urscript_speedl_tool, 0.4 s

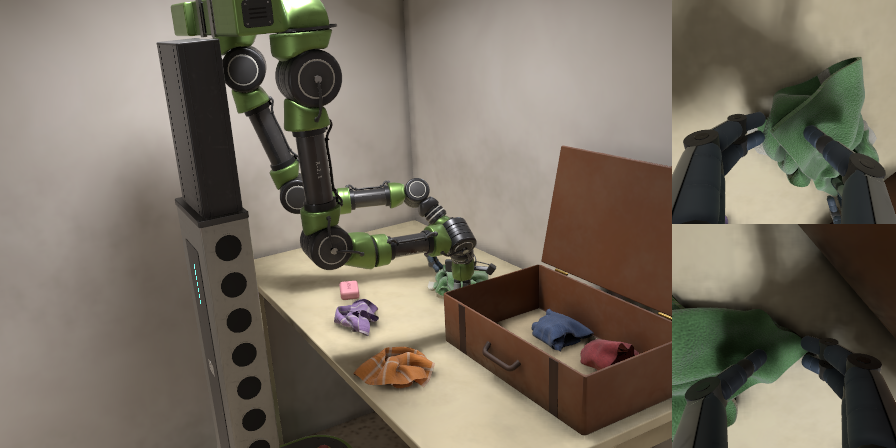R 271 795 1626, 0 100 0, -31 0 -95, 37, tips 0 -28 145, 12 27 146, -12 27 146. L 258 758 1826, 7 100 -5, 82 -9 -57, 42, tips 0 30 145, 12 -28 146, -12 -29 146. Base. Camera 815, -3 31 95, 100 9 0

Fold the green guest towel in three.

speedl(in_tool([0.001, -0.004, 0.001, 0.00, 0.00, 0.00]), a=5) # right
rq_move(197) # right
set_thumb([0.000, 0.011, 0.000]) # right
set_index([0.000, -0.009, 0.000]) # right
set_middle([0.000, -0.009, 0.000]) # right
speedl(in_tool([0.001, 0.007, 0.000, 0.02, -0.02, 0.00]), a=5) # left
rq_move(190) # left
set_thumb([0.000, -0.012, 0.001]) # left
set_index([0.000, 0.011, 0.000]) # left
set_middle([0.000, 0.013, 0.000]) # left
set_base([0.000, 0.000, 0.000])
